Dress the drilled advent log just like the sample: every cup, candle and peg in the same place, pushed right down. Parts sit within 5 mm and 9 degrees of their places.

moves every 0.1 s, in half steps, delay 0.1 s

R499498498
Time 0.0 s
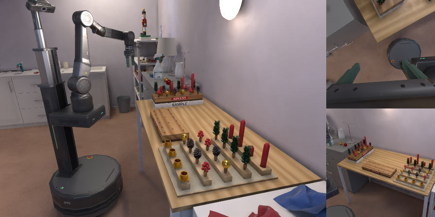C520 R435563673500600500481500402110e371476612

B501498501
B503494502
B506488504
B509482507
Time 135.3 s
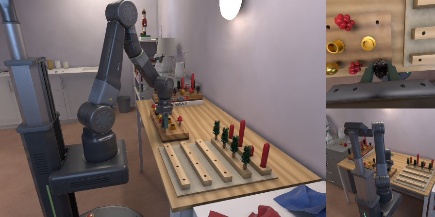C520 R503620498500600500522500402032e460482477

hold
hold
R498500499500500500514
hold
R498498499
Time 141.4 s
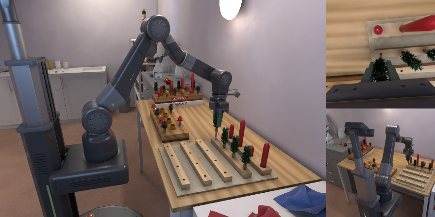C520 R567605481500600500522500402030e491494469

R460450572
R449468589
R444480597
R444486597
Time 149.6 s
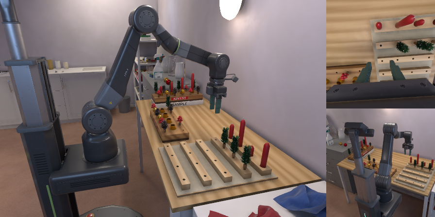C520 R565590473500600501522501402046e484489463

R537520422
R529530443
R519536458
R509534478
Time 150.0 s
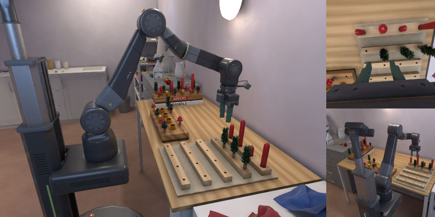C520 R572596460500600500522500402046e491492459

R503526490
R499514497
hold
hold
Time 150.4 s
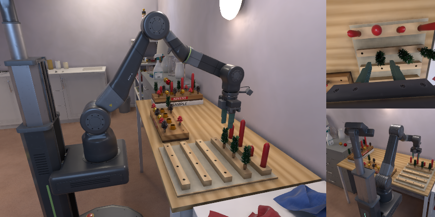C520 R573600459500600500522500402046e493494459

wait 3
R497498501
R496500503
hold
hold
R498498499
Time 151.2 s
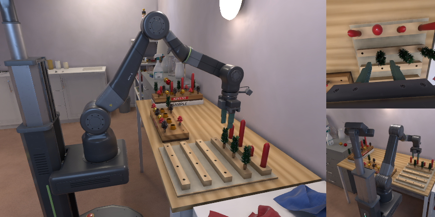C520 R572600459500600500522500402046e493494459

R498500499
R498514499
R500530500500500500497
R500546500
R498554499
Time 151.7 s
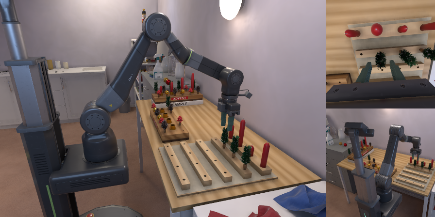C520 R573606459500600500522500402043e496496460

R498556499500500500497
R498550499
R497538501500500500497
R497524501
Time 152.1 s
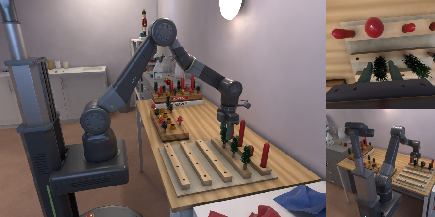C520 R572617459499600500522500402037e500500461

R498510499501500498497
hold
R498498499500500500497
hold
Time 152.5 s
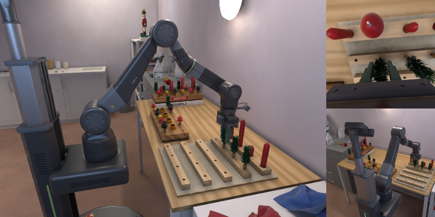C520 R572619459500600500522500402031e501501461

R497498501500500500497
hold
R498496499
R500484500
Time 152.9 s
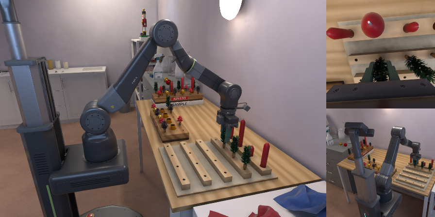C520 R572618459500600500522500402030e501500461

R500468500
R497450501
R496440503
R488432519
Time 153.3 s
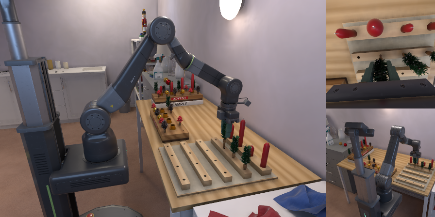C520 R572609459500600500522500402030e497497460

R477434538
R460448563
R451466580
R446478589
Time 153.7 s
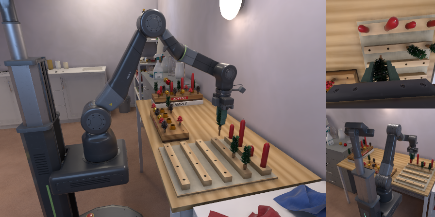C520 R565598472500600500522500402030e487490464

R445484591
R444486590
R446486589
R444486589
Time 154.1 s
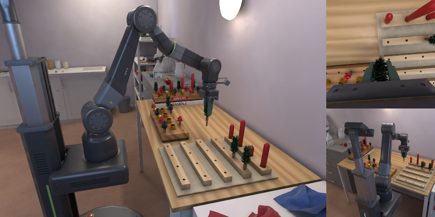C520 R554595491500600500522500402030e478487470

R445484591
R444484590
R444486589
R444486589
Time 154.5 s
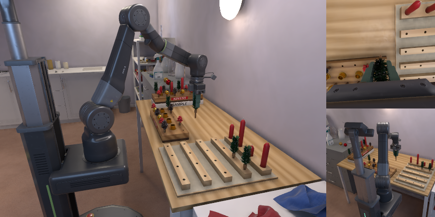C520 R542592511500600500522500402030e470485477

R446486589
R446492589
R446504589
R446522585
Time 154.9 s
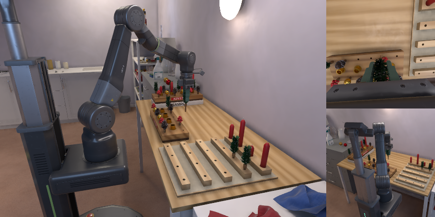C520 R531591530500600500522500402030e465486484

R448536581
R454540573
R461540565
R468540551
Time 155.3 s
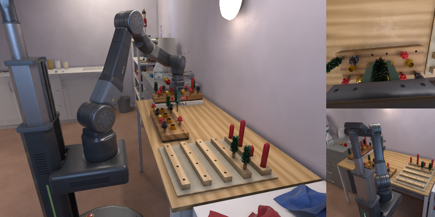C520 R521600547500600500522500402030e464490494

R476538535
R486532520
R494524508
R497514501
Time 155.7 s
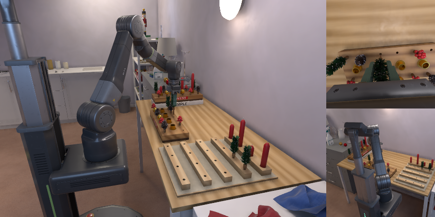C520 R518607552500600500522500402030e465493499

hold
hold
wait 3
R500498496
hold
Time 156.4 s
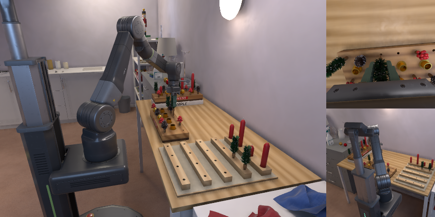C520 R518608552500600500522500402030e465494500

hold
hold
R499504497
R499510497
R499516497
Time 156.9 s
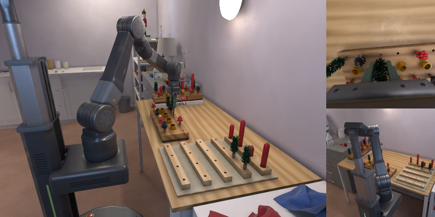C520 R518608552500600500522500402030e465494500

R498522499
R498528499
R498532499
R499528497
